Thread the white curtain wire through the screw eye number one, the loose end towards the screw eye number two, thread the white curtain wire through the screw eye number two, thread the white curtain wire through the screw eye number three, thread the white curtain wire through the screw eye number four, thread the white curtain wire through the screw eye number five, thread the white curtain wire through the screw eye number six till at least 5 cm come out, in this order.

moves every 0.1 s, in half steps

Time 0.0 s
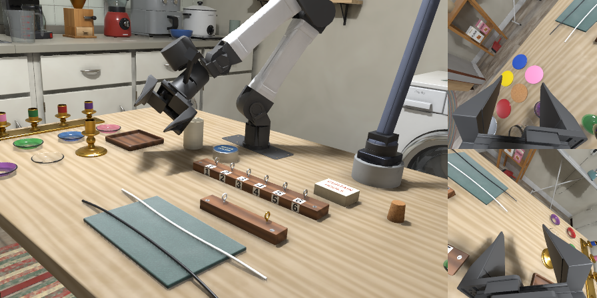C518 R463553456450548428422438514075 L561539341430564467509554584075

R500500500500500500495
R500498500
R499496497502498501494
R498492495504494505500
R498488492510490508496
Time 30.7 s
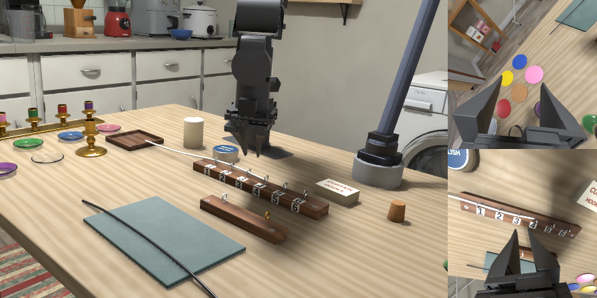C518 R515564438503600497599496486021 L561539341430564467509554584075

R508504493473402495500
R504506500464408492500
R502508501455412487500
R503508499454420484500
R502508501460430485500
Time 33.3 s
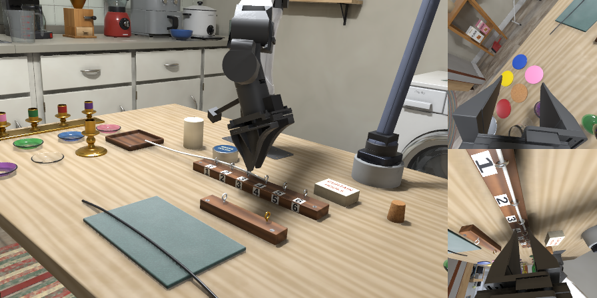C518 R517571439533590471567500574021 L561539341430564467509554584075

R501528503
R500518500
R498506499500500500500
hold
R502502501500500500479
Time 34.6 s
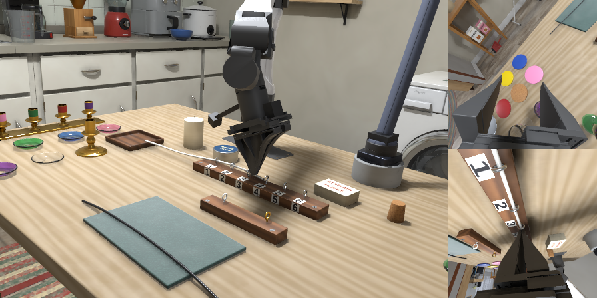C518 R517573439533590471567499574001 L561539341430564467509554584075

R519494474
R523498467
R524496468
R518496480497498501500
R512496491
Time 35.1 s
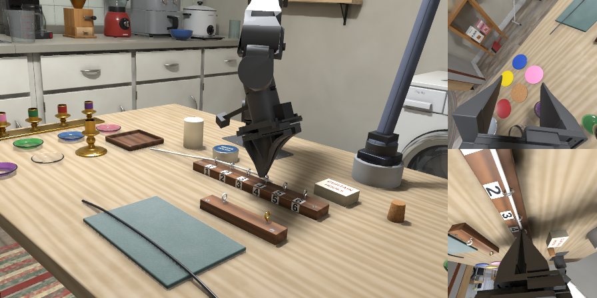C518 R521573435531591472568500574001 L561539341430564467509554584075

R511496492
R509496491496498495500
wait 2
R512496491496498495510
R512496491496498495509
R508496489
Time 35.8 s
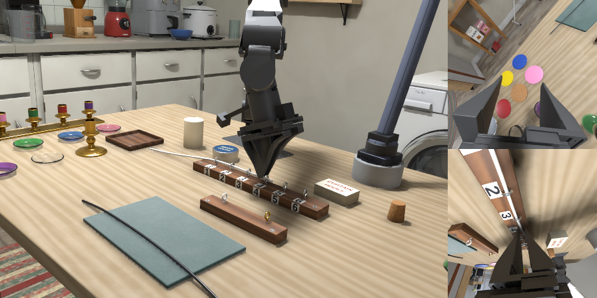C518 R521573435531591472567500574011 L561539341430564467509554584075

hold
R501498498496498495500
R487502516497500496500
R478506527
R473506529497500496500
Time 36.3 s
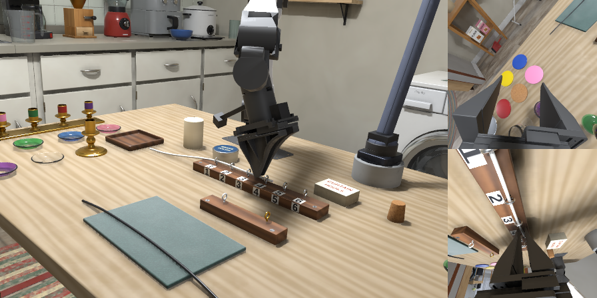C518 R518574438531591472568500574010 L561539341430564467509554584075

R481502519
R489500508
R497500501
R497500501499500502500
R497500501499500502489
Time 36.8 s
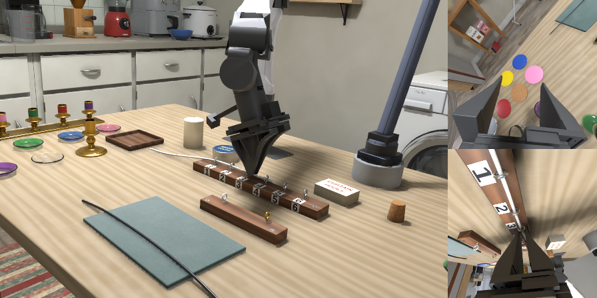C518 R516574439533590470567500574010 L561539341430564467509554584075

hold
hold
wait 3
R504500500504500502500
R510498494
R514496483
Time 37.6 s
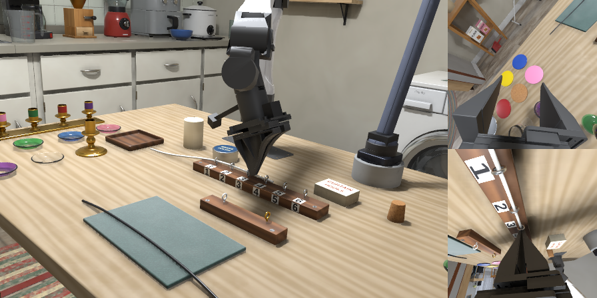C518 R517574439533590471567500574002 L561539341430564467509554584075

R516494475499500502500
R520494472
R520496477
R515498485
R508498493500500500519
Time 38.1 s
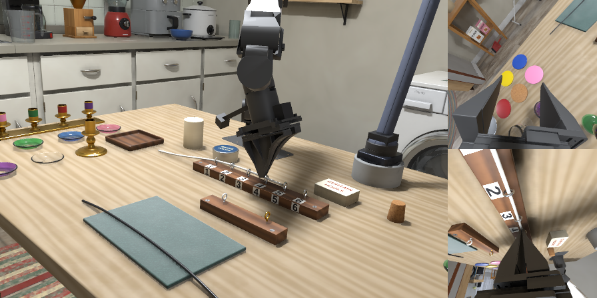C518 R521573435532590471567500574002 L561539341430564467509554584075

hold
hold
hold
hold
R507498492497498496500
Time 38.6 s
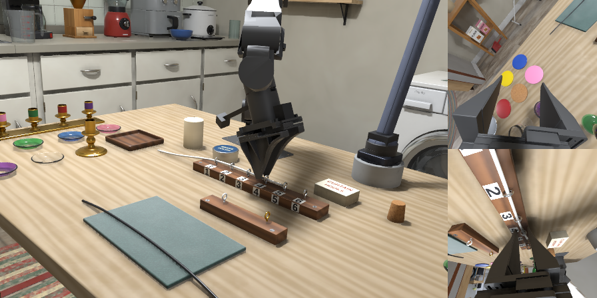C518 R521573435531591472567500574021 L561539341430564467509554584075

R507498492
hold
hold
R512500486
R521502478497498496500
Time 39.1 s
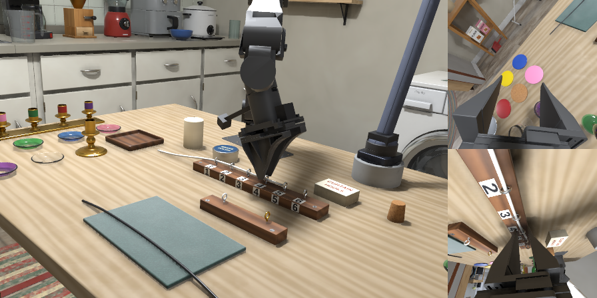C518 R523573434532590471567499574021 L561539341430564467509554584075

R525504470
R522502473497500496500
hold
R504498493498500499500
R500498496
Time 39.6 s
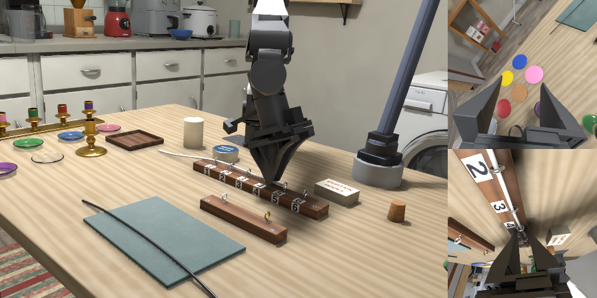C518 R525574431534590471567499574021 L561539341430564467509554584075

R500498496500500500479
hold
hold
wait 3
R503494495502500501500
R505492491501500503500
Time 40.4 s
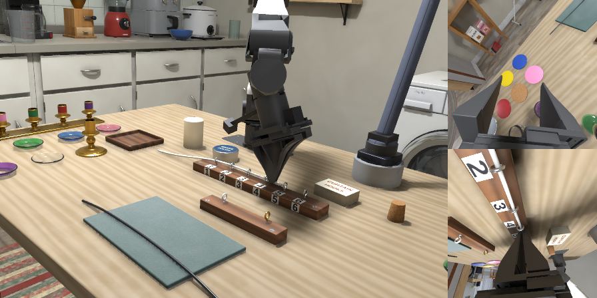C518 R526574431534590471567499574002 L561539341430564467509554584075

R510492482
R515496476499502502500
R518498476
R520496477
R513496484498500499500
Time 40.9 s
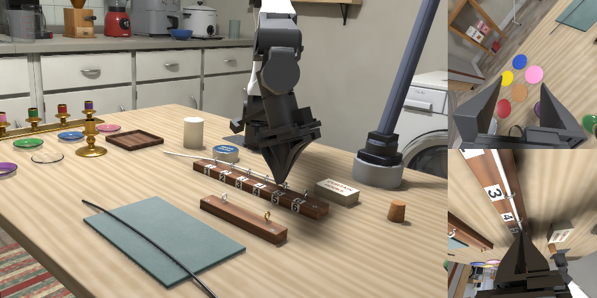C518 R529573428532590471567499574002 L561539341430564467509554584075

R507496492
hold
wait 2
R504498493496498498510
R504498493496498498508
R506496489496498498500
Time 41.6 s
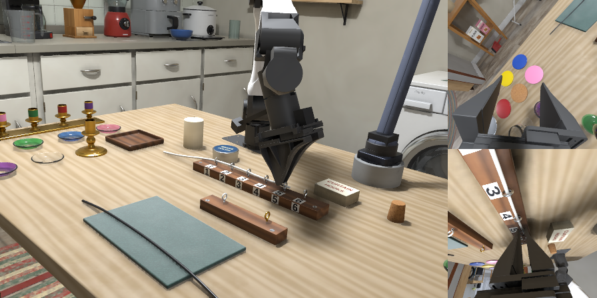C518 R529573428532590472567499574010 L561539341430564467509554584075

hold
R496498498
R484500512
R478502524498500499500
R474504531
R479502522498500499500
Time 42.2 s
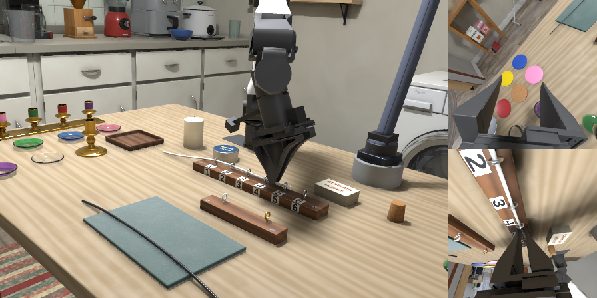C518 R525574431532590471568500574010 L561539341430564467509554584075

R488500509
R497500501
hold
R497500501500500500490
hold
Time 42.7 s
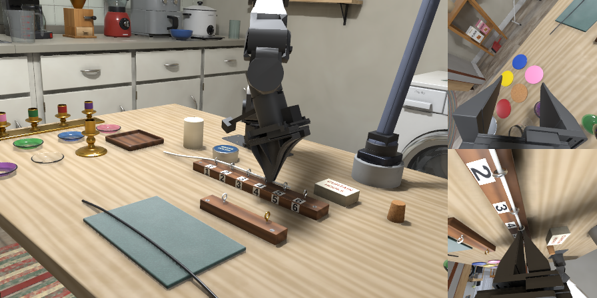C518 R525574432534589471567499574002 L561539341430564467509554584075

R495500502
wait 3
R502498496501500503500
R510496490503500504500
R513496480501500503500
R520496472
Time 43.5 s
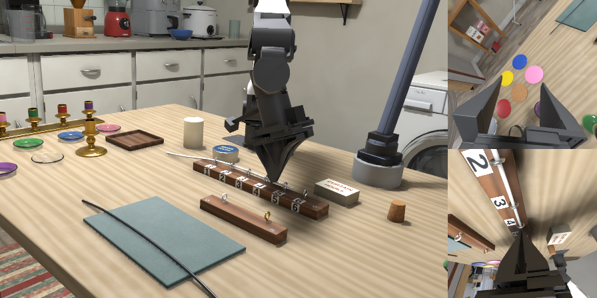C518 R526573430533590471567499574002 L561539341430564467509554584075

R522498473497500501500
R522498476
R515498485
R507498492500500500519
hold
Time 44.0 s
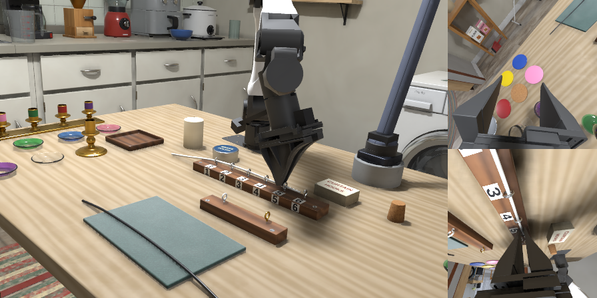C518 R529573428532590472567500574019 L561539341430564467509554584075

hold
hold
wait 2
R513500484
R520504477
R524504472
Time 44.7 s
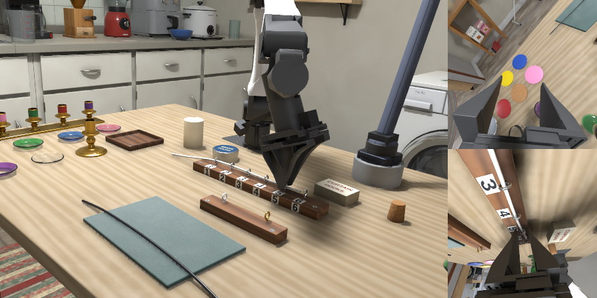C518 R531574426533590472567499574021 L561539341430564467509554584075

R522502473497500496500
R512498482
R504498493500500500500
R501498498
R502498496500500500479
hold
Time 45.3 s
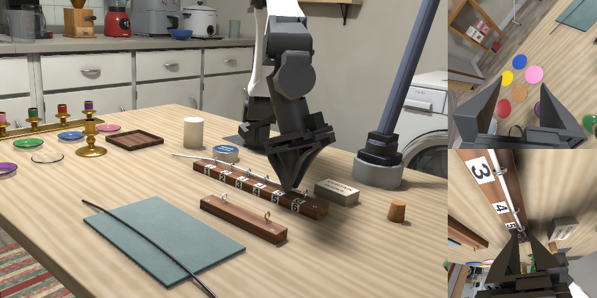C518 R533574424533590471567499575012 L561539341430564467509554584075

R502498496
hold
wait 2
R504490493
R506484489497502501500
R512488482
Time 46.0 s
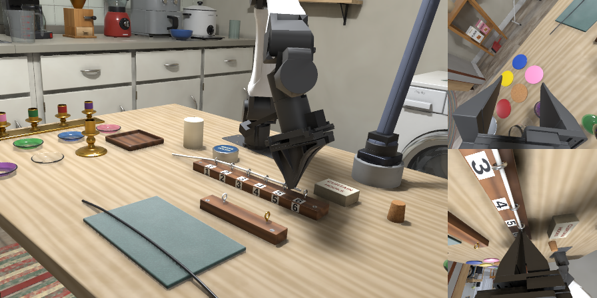C518 R534573424533590471567499574002 L561539341430564467509554584075

R520496477
R523496470
R525498470
R517496482498500499500
R508496490498498499500
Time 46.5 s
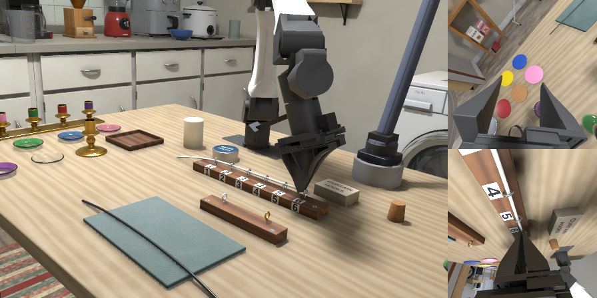C518 R537573421532590471567499574002 L561539341430564467509554584075

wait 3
R507494492497498496510
R507494492497498496508
R508494490
hold
R499496497
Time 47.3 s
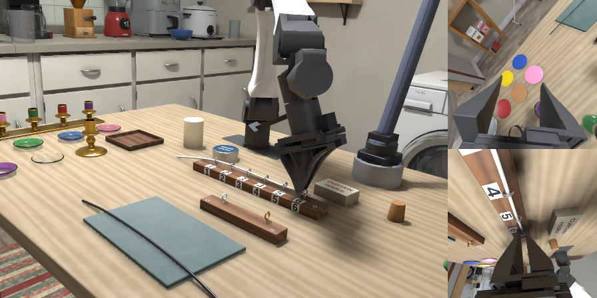C518 R537573421532590472567499574010 L561539341430564467509554584075

R485496507496500498500
R474498518
R470500525496500498500
R480500521
R490500510498498499500
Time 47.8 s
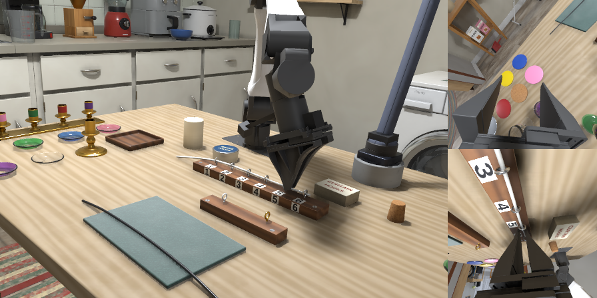C518 R532573424533590470567500574010 L561539341430564467509554584075

R498500504
R498500504502500501500
R496500503502500501490
hold
R496500503
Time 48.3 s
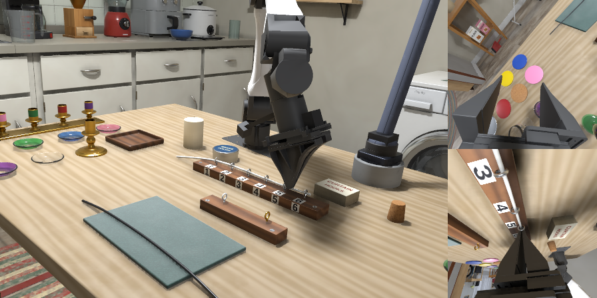C518 R532573425534589471567499575002 L561539341430564467509554584075

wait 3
R502500496
R510498490503500504500
R515498481501502503500
R522496473
R523498474
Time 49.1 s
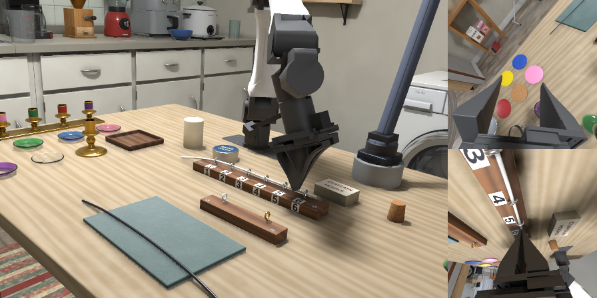C518 R536573422533590471567499574002 L561539341430564467509554584075

R522498476
R515498485
R508496493498498499519
hold
hold
hold
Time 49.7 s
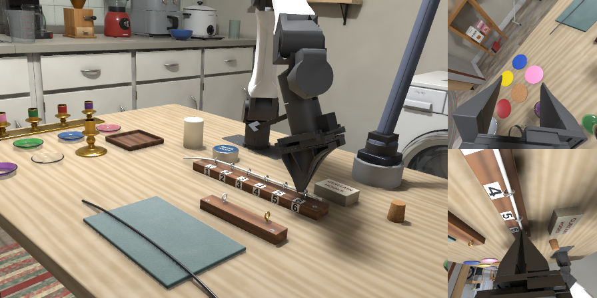C518 R537573421532591472567499574006 L561539341430564467509554584075

hold
hold
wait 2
R510500485496500498500
R515504481497500501500
R520506477
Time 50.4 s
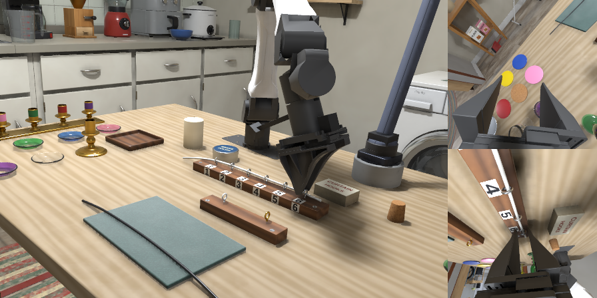C518 R538573420532590472567499574021 L561539341430564467509554584075

R521506475498500499500
R521504475496500498500
R519504478
R511500488
R505498496498500499500
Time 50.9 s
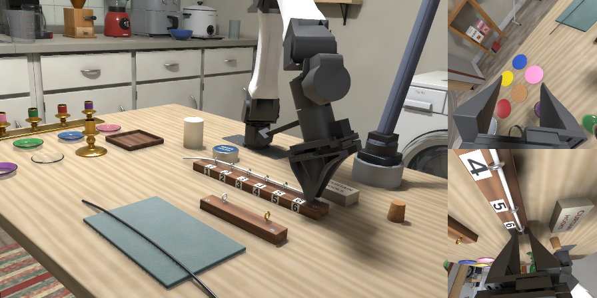C518 R542574416533590471567500574021 L561539341430564467509554584075

hold
R502498496498500499479
hold
hold
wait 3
R510498494501500498500
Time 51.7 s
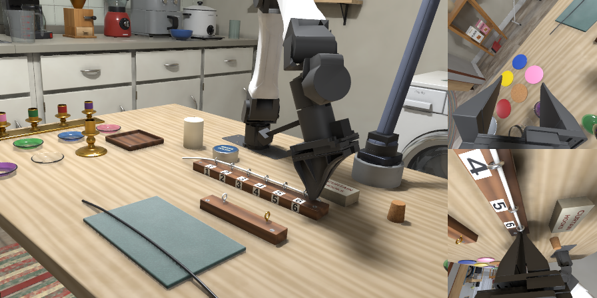C518 R542574416533590471567500574002 L561539341430564467509554584075

R516496491
R519496483
R518500480502500501500
R520502477
R524502477
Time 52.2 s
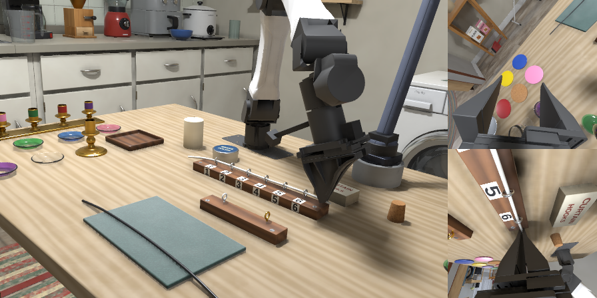C518 R545574413533590472567499574002 L561539341430564467509554584075

R526500478
R522500480
R512498486500500500500
R504498493498500499518
R501498498
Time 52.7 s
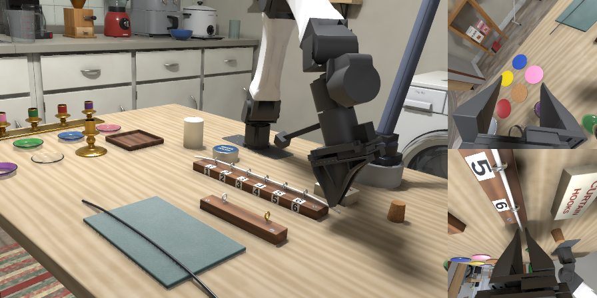C518 R549573409533590471567499574012 L561539341430564467509554584075

hold
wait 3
R499486497498500499500
R496470498496500498508
R496454503
R492442510496500498510
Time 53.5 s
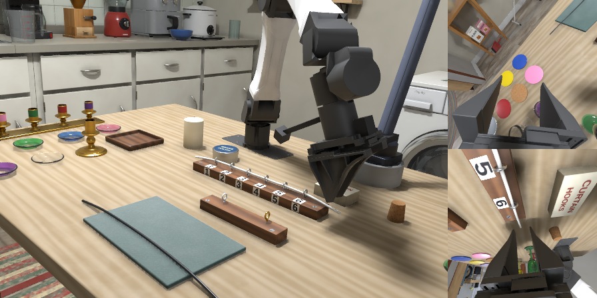C518 R548570410533590472567499574037 L561539341430564467509554584075

R482436529
R471438548498500499509
R467440560
R465446568500500500505
R464450569
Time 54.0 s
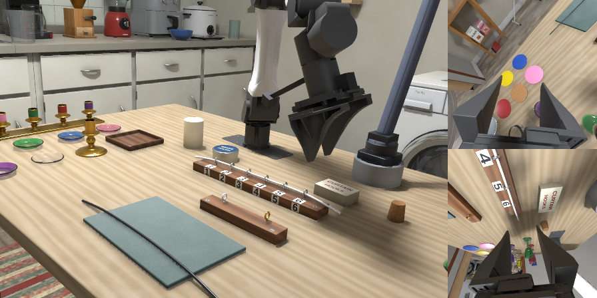C518 R541555422533589470567500574052 L561539341430564467509554584075

R466450563
R474458547
R485468533
R493480517
hold
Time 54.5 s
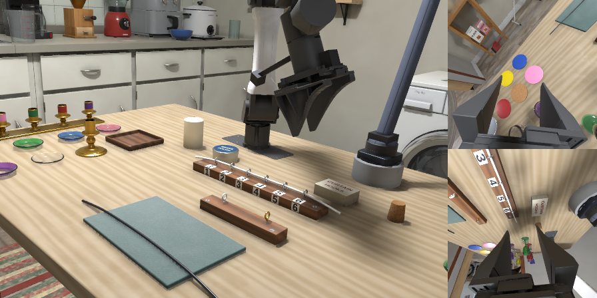C518 R537549431533590472567499574052 L561539341430564467509554584075

R499488497
hold
hold
hold
hold
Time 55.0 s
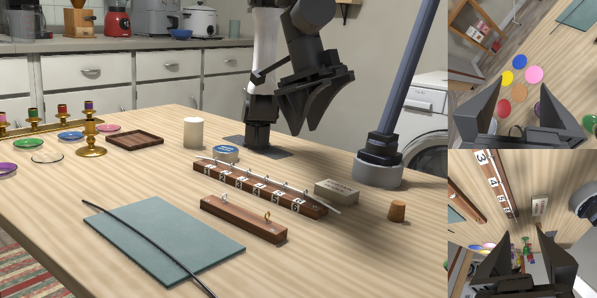C518 R537549431533590472567499574052 L561539341430564467509554584075

hold
hold
hold
hold
hold
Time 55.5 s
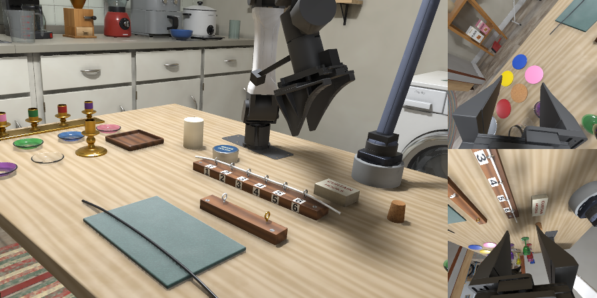C518 R537549431533590472567499574052 L561539341430564467509554584075

done
